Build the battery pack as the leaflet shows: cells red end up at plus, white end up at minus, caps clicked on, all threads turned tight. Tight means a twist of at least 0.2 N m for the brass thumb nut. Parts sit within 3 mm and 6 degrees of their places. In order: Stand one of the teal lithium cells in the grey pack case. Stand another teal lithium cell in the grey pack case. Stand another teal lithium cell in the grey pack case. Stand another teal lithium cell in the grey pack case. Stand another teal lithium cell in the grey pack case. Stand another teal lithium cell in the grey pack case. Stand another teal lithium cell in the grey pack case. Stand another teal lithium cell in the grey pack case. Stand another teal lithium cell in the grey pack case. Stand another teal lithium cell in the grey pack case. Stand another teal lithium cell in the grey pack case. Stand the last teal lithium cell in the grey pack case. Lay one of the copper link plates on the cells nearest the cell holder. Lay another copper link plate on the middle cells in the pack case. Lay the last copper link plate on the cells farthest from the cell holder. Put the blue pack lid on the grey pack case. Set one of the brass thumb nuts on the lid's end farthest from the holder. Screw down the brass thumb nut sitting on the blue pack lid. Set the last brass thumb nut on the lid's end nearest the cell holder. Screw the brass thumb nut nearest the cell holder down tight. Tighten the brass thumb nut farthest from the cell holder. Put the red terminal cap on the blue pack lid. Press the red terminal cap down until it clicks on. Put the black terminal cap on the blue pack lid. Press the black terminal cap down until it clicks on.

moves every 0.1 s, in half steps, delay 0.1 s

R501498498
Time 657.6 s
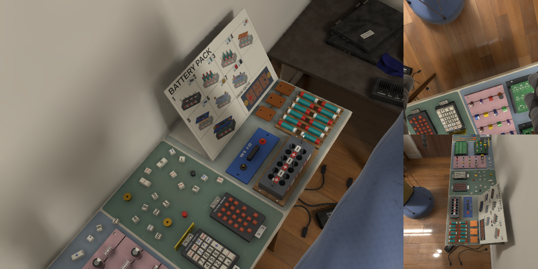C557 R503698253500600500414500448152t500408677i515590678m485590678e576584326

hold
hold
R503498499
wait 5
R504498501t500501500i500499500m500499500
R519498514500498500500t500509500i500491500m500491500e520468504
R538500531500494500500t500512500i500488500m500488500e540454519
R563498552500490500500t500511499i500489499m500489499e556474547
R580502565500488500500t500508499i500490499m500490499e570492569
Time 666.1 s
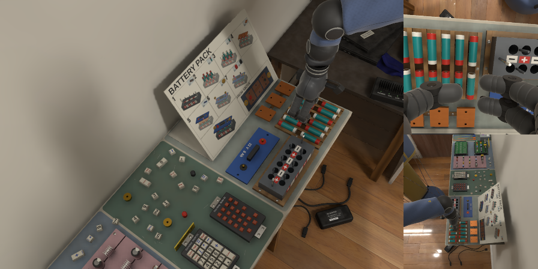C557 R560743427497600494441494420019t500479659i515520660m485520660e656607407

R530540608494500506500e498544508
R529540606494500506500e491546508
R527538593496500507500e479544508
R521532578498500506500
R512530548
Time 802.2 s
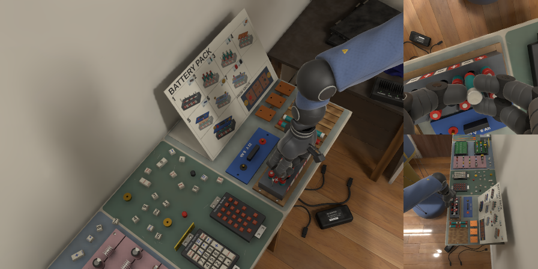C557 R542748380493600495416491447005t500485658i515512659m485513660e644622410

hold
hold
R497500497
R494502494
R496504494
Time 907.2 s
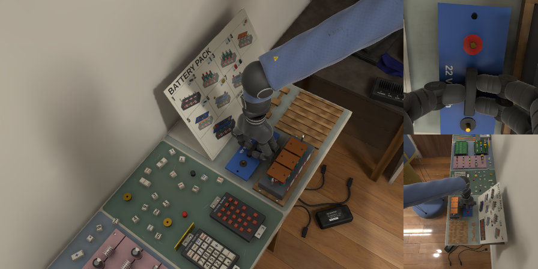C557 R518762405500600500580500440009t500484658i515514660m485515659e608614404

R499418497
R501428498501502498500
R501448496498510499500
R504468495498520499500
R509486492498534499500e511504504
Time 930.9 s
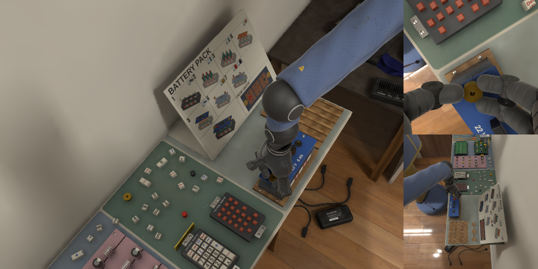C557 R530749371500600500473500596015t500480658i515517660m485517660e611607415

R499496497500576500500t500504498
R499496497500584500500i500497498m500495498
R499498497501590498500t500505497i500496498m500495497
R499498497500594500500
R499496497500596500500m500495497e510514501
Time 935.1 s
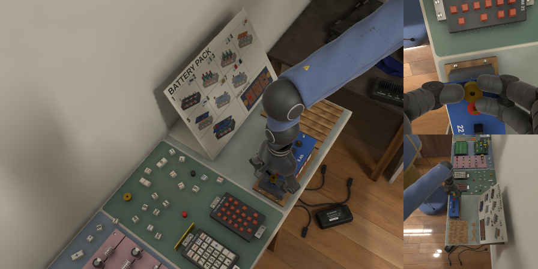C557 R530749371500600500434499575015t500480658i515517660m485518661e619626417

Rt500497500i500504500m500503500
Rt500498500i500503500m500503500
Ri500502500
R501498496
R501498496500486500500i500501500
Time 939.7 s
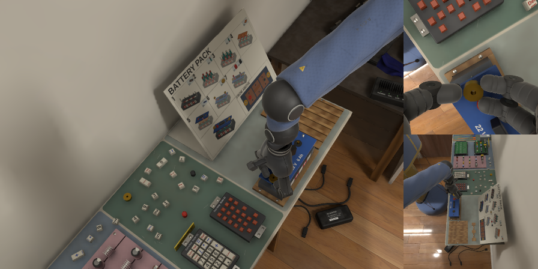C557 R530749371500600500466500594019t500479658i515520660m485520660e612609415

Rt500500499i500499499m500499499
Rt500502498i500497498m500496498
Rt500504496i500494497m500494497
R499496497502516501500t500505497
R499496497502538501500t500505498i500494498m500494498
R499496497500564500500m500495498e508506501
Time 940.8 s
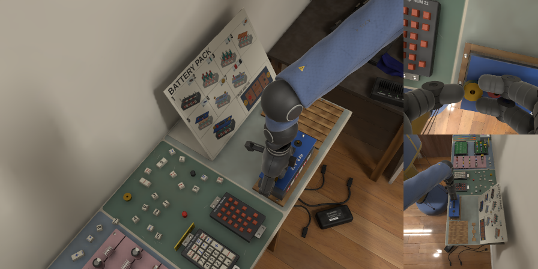C557 R530749371500600500554500584015t500481658i515518660m485517659e613611416

R498498499500596500500e511514504
R498498499499594502500
R498498499500594500500e512514502
R501498498500596500500
R501498498500596500500e510512501
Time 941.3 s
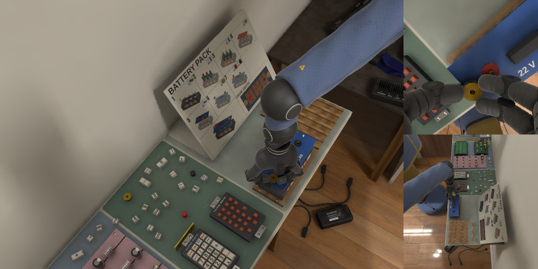C557 R529749372500600500600500499015t500481658i515518660m485517659e614615416

R501498498500596500500
R501498498500594500500e512512502
R501498498500594500500
R501498498500596500500e512514502
R503498499500596500500
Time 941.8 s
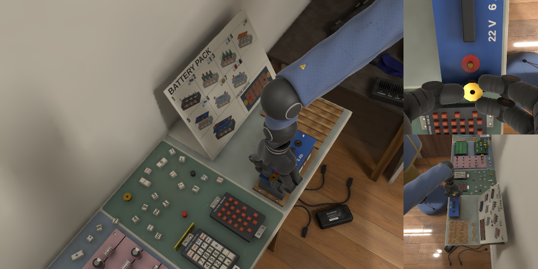C557 R529749372500600500560500420015t500481658i515518660m485517659e616618417

R503498497500596500500e510512501
R503498497500596500500
R501498496500594500500
R501498496500594500500e506512500
R501498496500596500500
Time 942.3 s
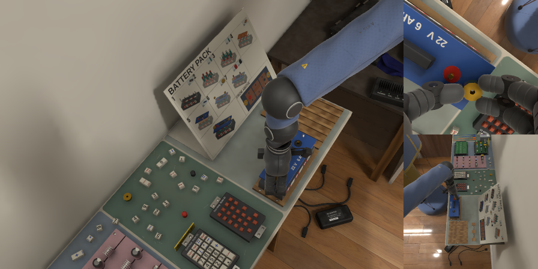C557 R530749372500600500483500401015t500481658i515518660m485517659e618621417

R502498494500596500500t500506497i500494498m500496499e511510499
R502498494500596500500
R502498494500596500500
R499500496500594500500e506510502
R499500496500594500500
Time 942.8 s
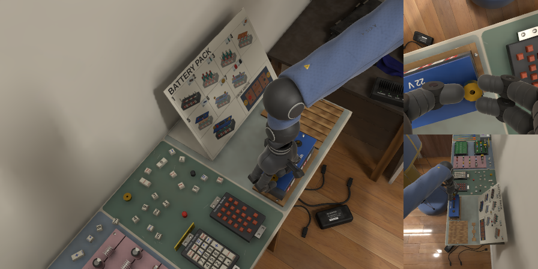C557 R530749372500600500408500461014t500481658i515517660m485517660e619623417

R499500496500596500500
R499500496500596500500e508514501
R499500496500596500500
R497500495500596500500e504508501
R497500495498586499500
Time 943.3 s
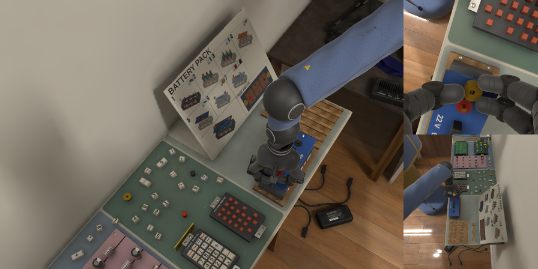C557 R530749372500600501413499550014t500481658i515517660m485517660e619626417

R497500495498562499500
R499500496500538500500
hold
hold
R499500496500500500500t500505498
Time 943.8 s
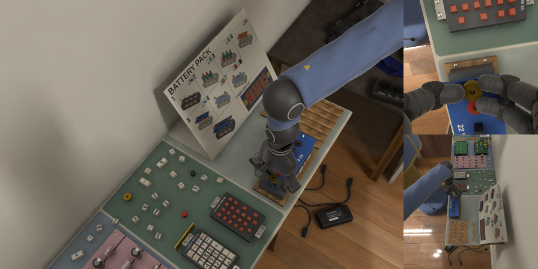C557 R530749372500600500434500575014t500481658i515517660m485517660e620627417

Rt500502499i500498499m500498499
Rt500499500i500501500m500501500
Rt500498500i500502500m500502500
Rt500497500i500503500m500503500
R499498497t500497500i500503500m500503500
hold
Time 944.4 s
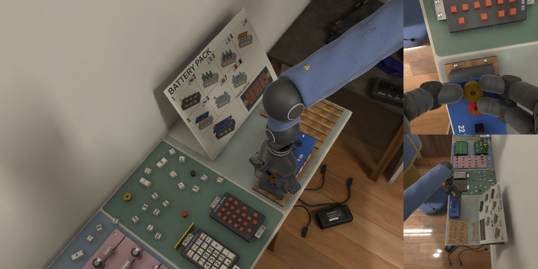C557 R530749371500600500434500575020t500478658i515520660m485520660e620627417

Rm500502500
R499496497500498500500i500501500
R499496497500484500500i500501500
R501496498501464498500e502490501
R501496498503438499500t500500501
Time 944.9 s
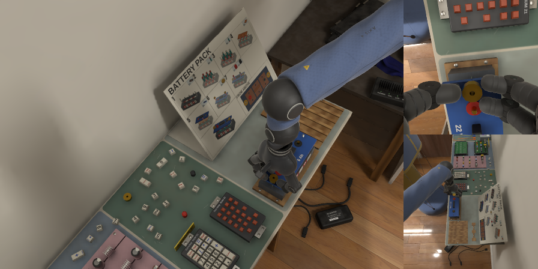C557 R530749372500600500425500566023t500477658i515522660m485522660e619626417

R501496498502416501500
R501498498500406500500e511496499
R500498500500404500500
R498498499500404500500e503492499
R498496499500406500500
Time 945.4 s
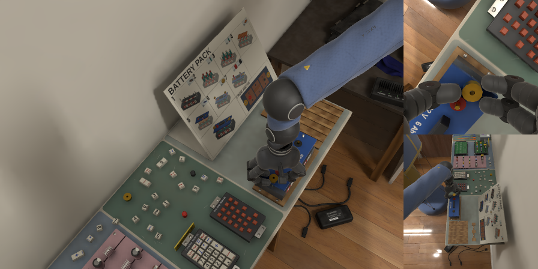C557 R530749372500600500400500494023t500477659i515522660m485522660e619625417

R501496498501406498500
R501498498503406499500e502492501
R498498499502404501500
R498498499500404500500e504492499
R498498499500404500500t500499500
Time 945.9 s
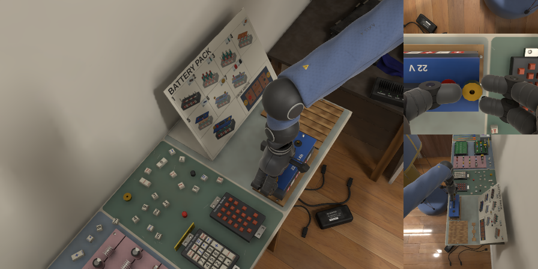C557 R530748372500600500451500413022t500478658i515522660m485522660e618621417

R499498497500406500500
R499498497500406500500e501492498
R497498497500404500500
R497496497502404501500
R499498496502404501500e498492499
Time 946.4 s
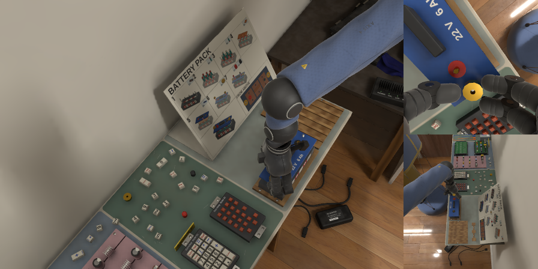C557 R530749372500600500531500405023t500476658i515522660m485522660e617619417

R499498496500404500500
R497498495500406500500
R497498495500406500500e499494497
R499496496502406501500
R499496496502404501500
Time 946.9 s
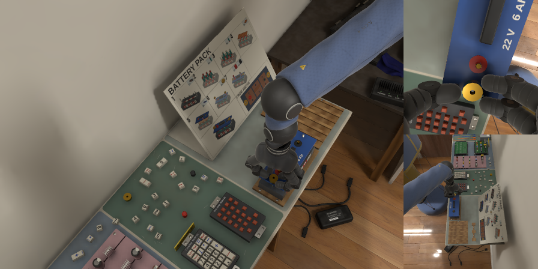C557 R529749372500600500597500475023t500476658i515522660m485522660e615616416

R499496496500404500500e498490499
R499498496501406498500
R499498496502406501500
R500498500502404501500e505494497
R503498499500404500500
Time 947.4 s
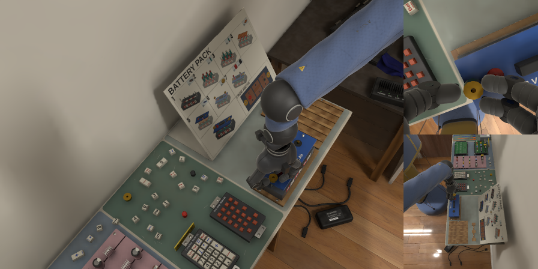C557 R529749372500600501579500561023t500476658i515522660m485522660e613613416

R501496496500406500500e503490497
R501496496500404500500
R501498496500404500500
R501498496500406500500e501490498
R501498498502414501500
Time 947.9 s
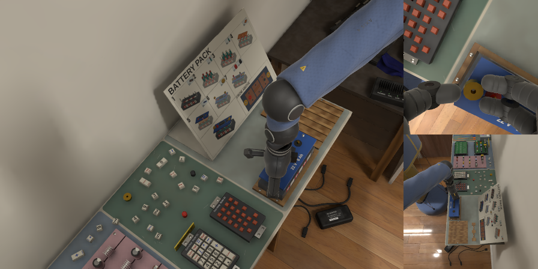C557 R530749371500600500500500600023t500476658i515522660m485521659e613610415

R499498497502436501500m500501501
R501498498501460498500
R501496498500482500500
R501498498500494500500
hold
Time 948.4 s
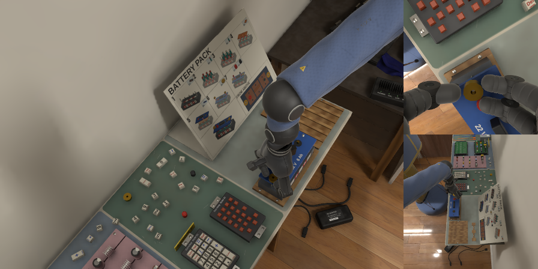C557 R530749371500600500465500594023t500476658i515522660m485522660e612609415

hold
Rt500505500i500495500m500495500
hold
Ri500495500m500495500
Rt500503500i500500499m500495500
Rt500500499i500498499m500499499
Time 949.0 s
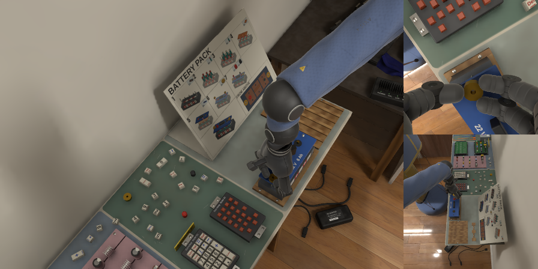C557 R530749371500600500465500594015t500481659i515519660m485518661e612609415

Rt500502498i500496498m500497498
hold
Rt500503498
R499496496500506500500t500503498i500496498m500496498
R499496496500524500500t500504498i500495498
R499496496500548500500m500495497e506508502
R499496497500572500500
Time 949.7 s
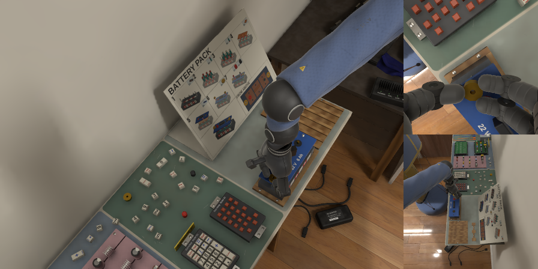C557 R530749371500600500484500599014t500481657i515518660m485518660e612610415

R499496497500588500500t500505498i500494497m500494497e508510502
R497496497500594500500
R497498497500596500500e508514502
R498498499500596500500
R498498499500594500500e510514501
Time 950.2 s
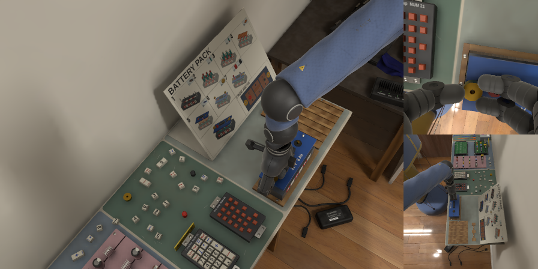C557 R530749371500600500559500581014t500481658i515518660m485517660e613612416

R498498499500596500500
R498498499500596500500e510512501
R498498499500596500500
R501498498500596500500
R501498498500596500500e512512502
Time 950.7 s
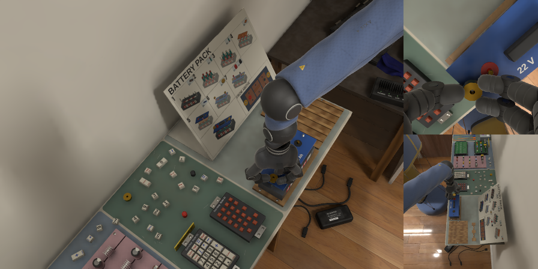C557 R529749372500600500600500503014t500481658i515518660m485517660e614615416

R501498498500596500500
R501498498500596500500
R501498498500594500500e508512502
R503498499500594500500
R503498499500596500500e506512500
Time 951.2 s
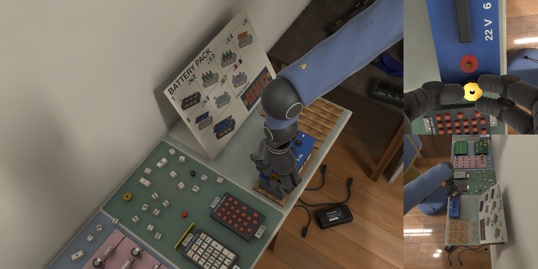C557 R529749372500600500563500422014t500481658i515518660m485517660e616618417

R503498497500596500500
R503498497500594500500
R503498497500594500500e511510499
R501498496500596500500
R501498496500596500500e510512501
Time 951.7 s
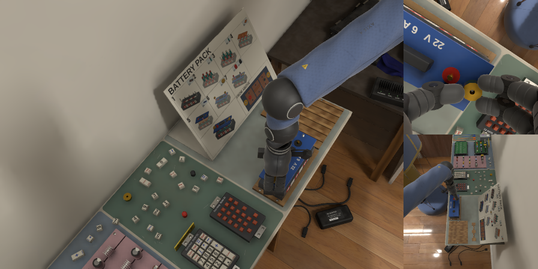C557 R530749373500600500468500405014t500481658i515517660m485517660e618621417

R501498496498594499500
R502498494498596499500e510512501
R502498494500596500500
R502498494500594500500e508510501
R500498494500594500500
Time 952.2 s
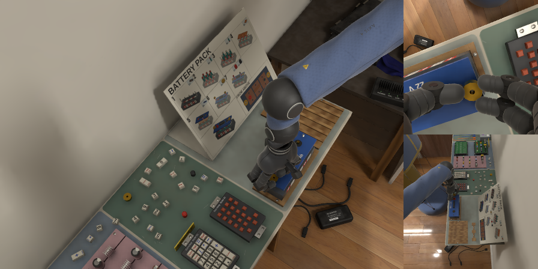C557 R530749372500600500406500467014t500481658i515518660m485517660e619623417

R500498494500594500500
R500498494500592500500e508510501
R500498494500592500500
R498498493500594500500e506512500
R497498495500582500500
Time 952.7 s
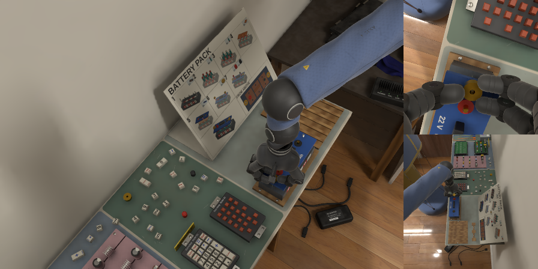C557 R531749372500600500411500546014t500481658i515518660m485517660e619625417

R497498495500556500500
R499498496500532500500e506502502
R499498496500514500500
hold
hold
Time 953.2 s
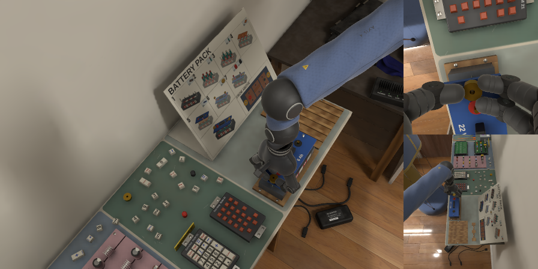C557 R530749372500600500435500576014t500481658i515518660m485517660e619626418

hold
Rt500503499i500497499m500497499
Rt500501500i500499500m500499500
Rt500498500i500502500m500502500
Rt500497500i500503500m500503500
Rt500496500i500504500m500504500
hold
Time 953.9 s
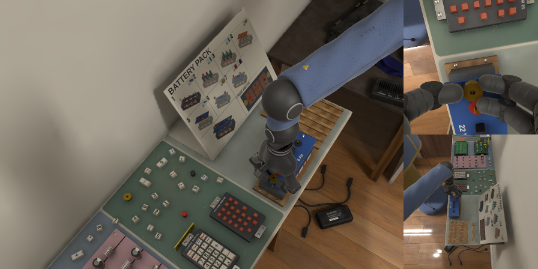C557 R530749371500600500435500576018t500479658i515520660m485519660e619626418

R499496497t500499500
Rm500501500
R501496498500488500500
R501496498500470500500
R501496498500448500500
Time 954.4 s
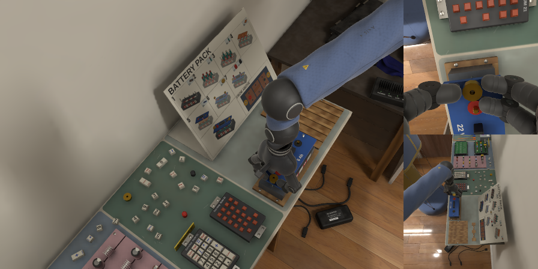C557 R530749372500600500429500571022t500477658i515522660m485522660e619626418

R501498498502426501500e504494499
R500498500502412501500
R498496499500408500500
R499496497500408500500t500499501e503492499
R501498498500408500500
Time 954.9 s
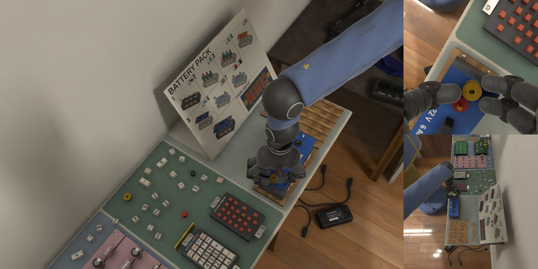C557 R530749372500600500400500495023t500477658i515522660m485522660e619624417

R498496499500408500500
R500498500500408500500e501492498
R498498499502406501500
R499498497502406501500
R498498499502406501500e501494498
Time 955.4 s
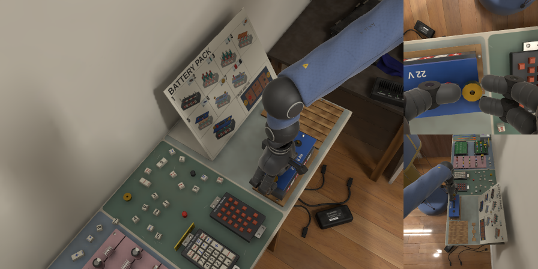C557 R530748372500600500442500419023t500477658i515522660m485522660e618622417

R497498501500404500500
R496498499500404500500
R499498497500404500500e501492498
R499498496500404500500
R497496495502404501500
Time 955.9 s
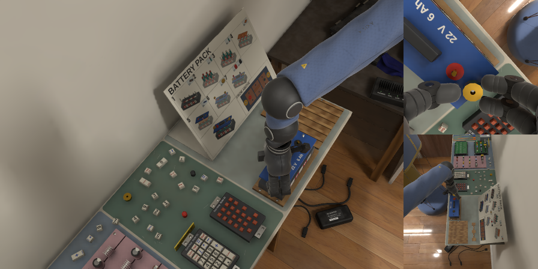C557 R530749373500600500529500404023t500476659i515522660m485522660e617619417

R497496495502406501500e496490499
R499496497501406498500
R499496497501404498500
R499498496500404500500e501494498
R499498496500406500500
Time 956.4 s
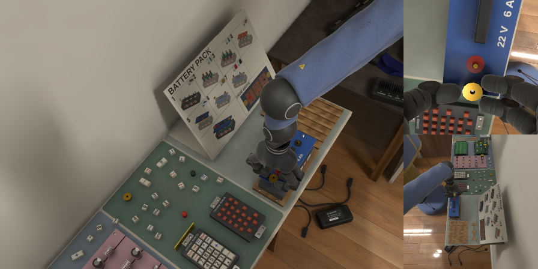C557 R529749372500600500590500457023t500476659i515522660m485522660e615617417

R499498496500406500500e500492500
R499496496500404500500
R499496496502404501500
R499498496502406501500e503492499
R498498499500404500500
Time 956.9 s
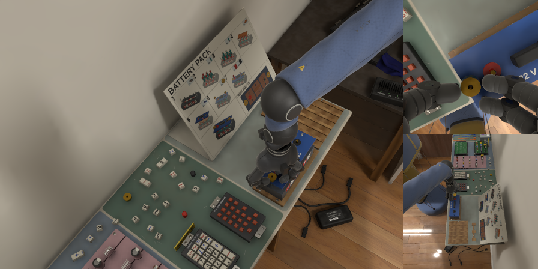C557 R530748371500600501585500552023t500476659i515522660m485522660e613613416

R500500500498404499500e505492497
R501496496500404500500
R502496494502404501500
R501496496500406500500e503490499
R503498499500406500500
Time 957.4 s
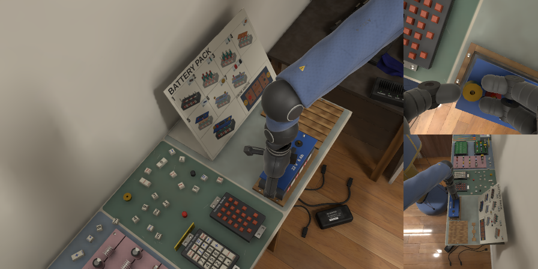C557 R530748371500600500510500599023t500476659i515522660m485521660e612610416

R501498498500420500500
R501498498500446500500
R501498498500470500500m500502501e503496499
R501498498500488500500
hold
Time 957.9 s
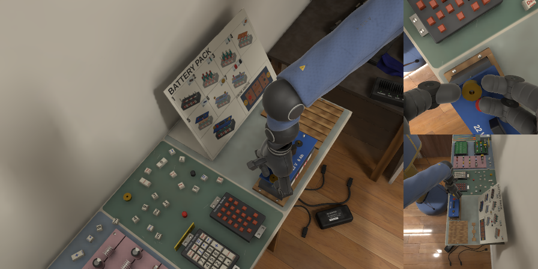C557 R530749371500600500466500594023t500476659i515522660m485522660e612609415

hold
Rt500505500i500495500m500495500
hold
Rt500505500i500495500m500495500
Rt500499500i500495500m500495500
Rt500498499i500495500m500499500
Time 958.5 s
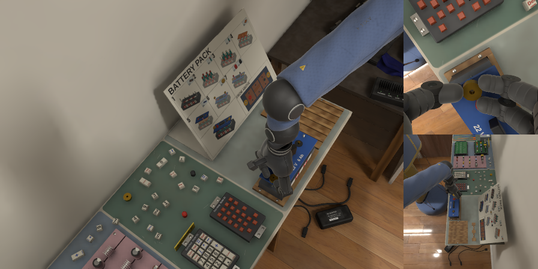C557 R530749371500600500466500594016t500479660i515517660m485518661e612608415

R499498497t500501498i500499499m500499499
R499498496t500505497i500498498m500498498
Rt500507497i500497498m500496498
R499496496500504500500t500505498i500497498m500497498
R499496496500522500500i500496498m500496498
R499498496500544500500m500495498
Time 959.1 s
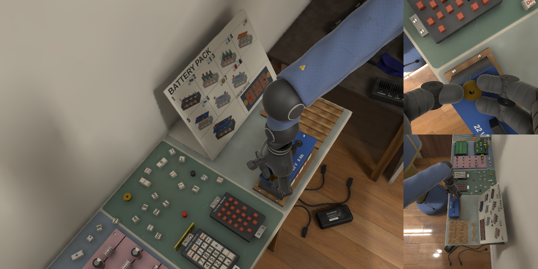C557 R530749371500600500473500596014t500480658i515517660m485518660e612609415

R499498497500568500500t500504499e506510502
R499498497500584500500t500505498i500495497m500494497
R499498497500592500500m500493497
R499498497500594500500i500494497e506514502
R499498497500596500500
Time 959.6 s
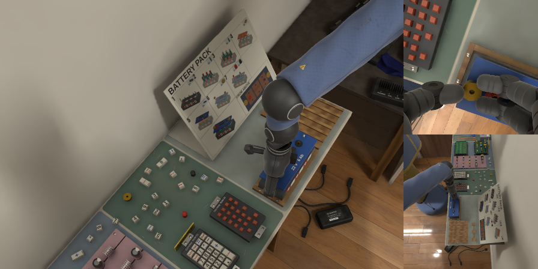C557 R530748372500600500548500588014t500480658i515516660m485517660e613611416

R497498497500596500500
R497498497500596500500e506514500
R499498497500596500500
R499498497500596500500e508512501
R499498497500596500500
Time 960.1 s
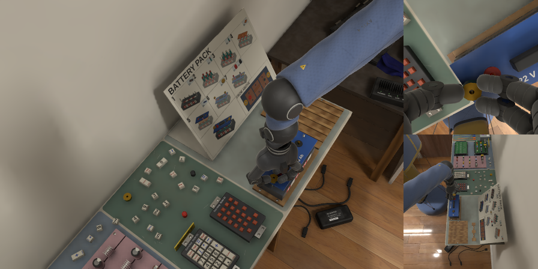C557 R530749372500600500599500515014t500481658i515516660m485517660e615614416

R499498497500596500500
R498498499500596500500e508514502
R498498499500596500500
R501498498500596500500e508512501
R501498498500596500500
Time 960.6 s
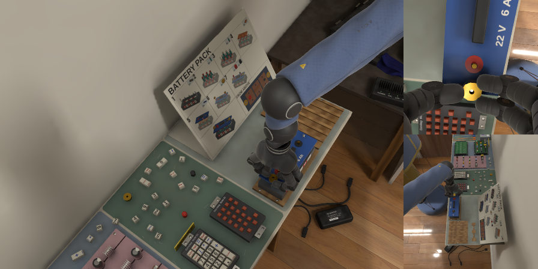C557 R530749372500600500572500430014t500480658i515516660m485517660e616617417

R501498498500596500500e510512501
R501498498500598500500
R503498497500596500500e508512501
R503498497500594500500
R503498497500592500500
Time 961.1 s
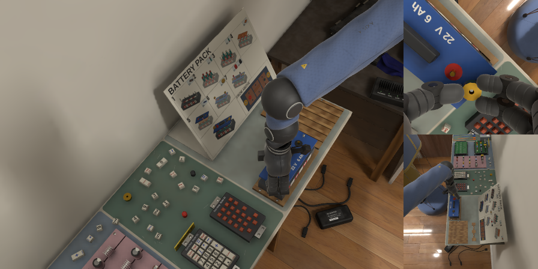C557 R530749372500600501488500401014t500480658i515516660m485517660e617620417

R503498497500592500500e513512500
R503498497500592500500
R501498496500592500500e512512502
R501498496498592499500
R501498496500592500500e510510501
